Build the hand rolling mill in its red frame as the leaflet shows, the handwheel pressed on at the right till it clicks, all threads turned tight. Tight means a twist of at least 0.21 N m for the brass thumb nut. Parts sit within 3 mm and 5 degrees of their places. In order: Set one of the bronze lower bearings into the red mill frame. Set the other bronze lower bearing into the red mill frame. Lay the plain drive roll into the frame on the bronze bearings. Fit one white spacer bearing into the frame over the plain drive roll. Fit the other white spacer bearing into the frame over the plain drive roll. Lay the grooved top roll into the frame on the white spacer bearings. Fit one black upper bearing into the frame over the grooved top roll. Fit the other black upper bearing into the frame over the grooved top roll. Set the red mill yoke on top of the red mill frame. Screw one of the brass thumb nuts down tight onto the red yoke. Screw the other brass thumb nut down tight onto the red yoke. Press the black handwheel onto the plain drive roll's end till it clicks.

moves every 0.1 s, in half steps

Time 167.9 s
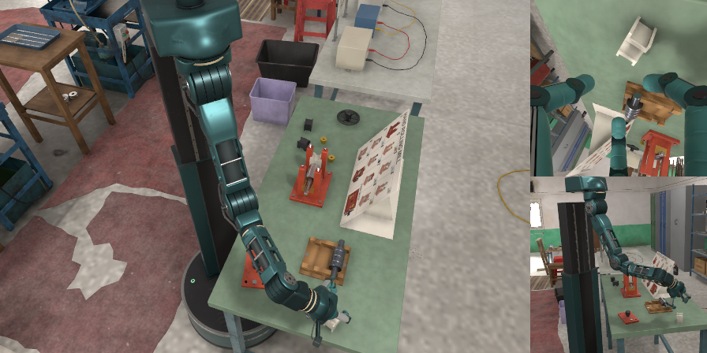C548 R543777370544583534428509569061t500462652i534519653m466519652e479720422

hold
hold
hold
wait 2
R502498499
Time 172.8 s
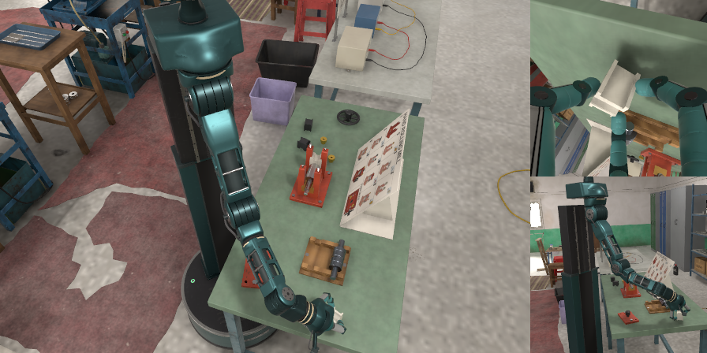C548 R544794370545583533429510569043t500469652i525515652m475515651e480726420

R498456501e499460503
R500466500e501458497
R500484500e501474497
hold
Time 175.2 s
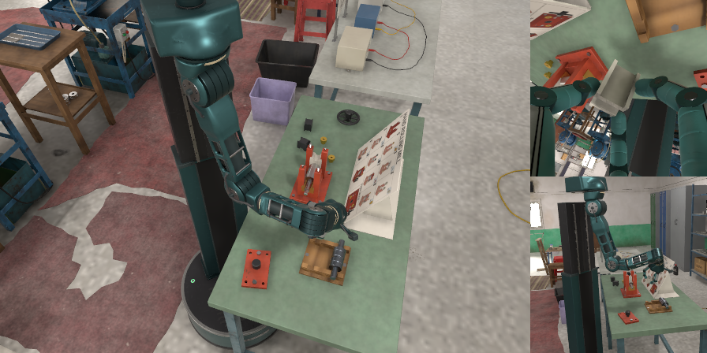C548 R540759438490584553406510467042t500468652i525514651m475514651e480726443

R499472609502452499500
R499474609501452502500
R500478610501452502500
R500480610502452499500
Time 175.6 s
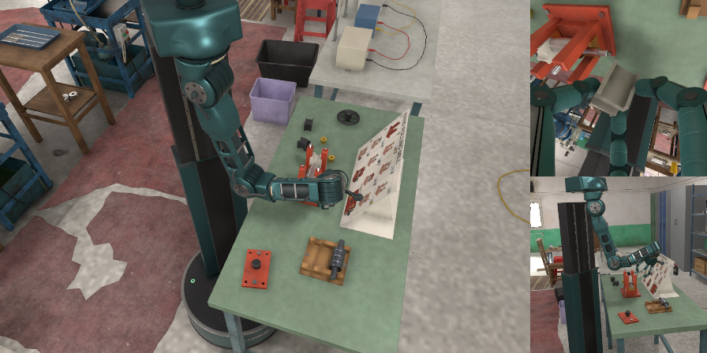C548 R539754461471584545424509436042t500468652i525514651m475514651e484726448

R500482610502454499500
R499484609503456501500
R498492600503460501500
R499500585502464499500
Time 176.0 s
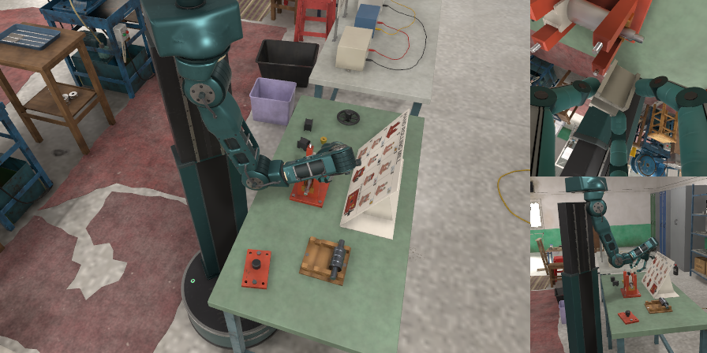C548 R538751483458584534449509415042t500468652i525514651m475514651e491725455

R500510561502474499500
R500514538503482501500
R501512516
R501504506502498499500
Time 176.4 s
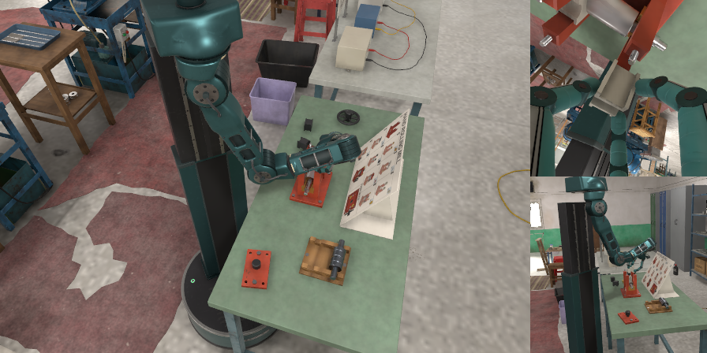C548 R538753492453584528462509408042t500468652i525514651m475514651e494723458

hold
hold
R497514499501500502500
R497528499502500503500
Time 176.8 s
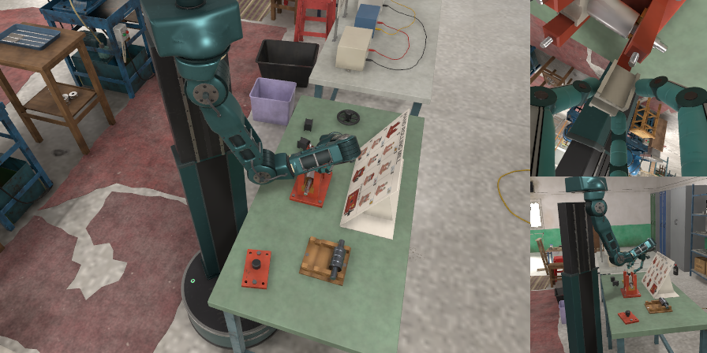C548 R538754492453584528462510408042t500468652i525514651m475514651e494724458

R497530499
R499524498
R499522498
R500522500
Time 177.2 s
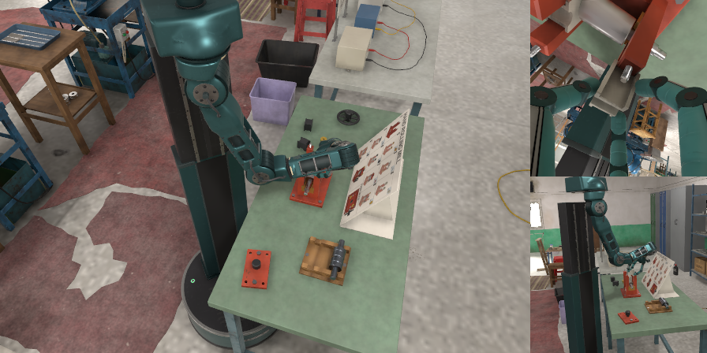C548 R537760492452583529462510408042t500468652i525514651m475514651e493724458

R500522500
R500524500
R500532500
R499544498
